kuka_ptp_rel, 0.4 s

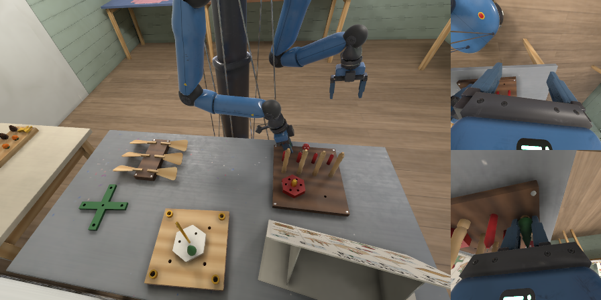R joints -41 -20 112 4 -67 -9, 313 8 19, 27 32 -91, -77 64 0, 27. L joints 17 -20 143 0 -112 -66, 310 287 173, 19 6 -98, 73 66 18, 94. Torso joints 758. Base. Camera 717 -487 721, -59 28 -76, 51 86 -8

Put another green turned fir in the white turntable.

R: PTP_REL {A1 0.78, A2 -0.50, A3 6.93, A4 0.19, A5 -6.48, A6 -0.35}
R: GRIP(0.4)
